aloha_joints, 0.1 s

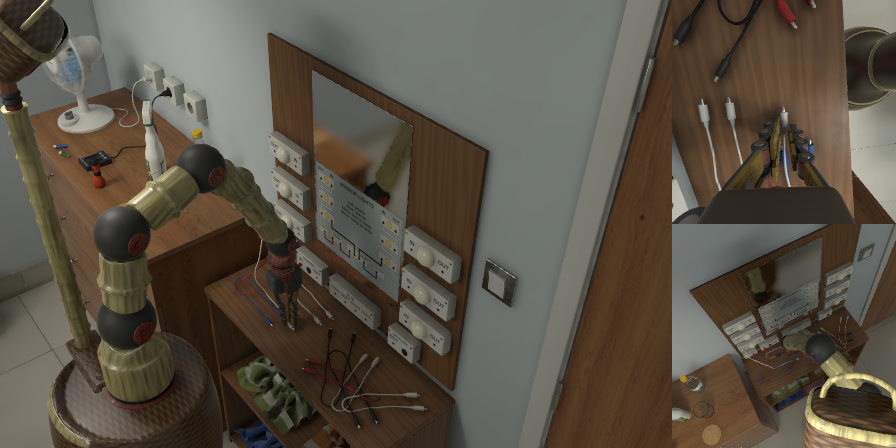R joints -12 9 58 85 -5 29 113, 512 91 34, -1 -5 -100, -99 11 0, 11. Torso joints 236. Base. Camera -300 -1181 1513, 49 63 -60, 79 -62 0
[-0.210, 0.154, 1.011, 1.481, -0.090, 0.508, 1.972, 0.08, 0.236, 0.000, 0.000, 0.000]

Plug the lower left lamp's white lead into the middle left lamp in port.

[-0.191, 0.097, 0.977, 1.515, 0.047, 0.543, 1.714, 0.00, 0.236, 0.000, 0.000, -0.001]
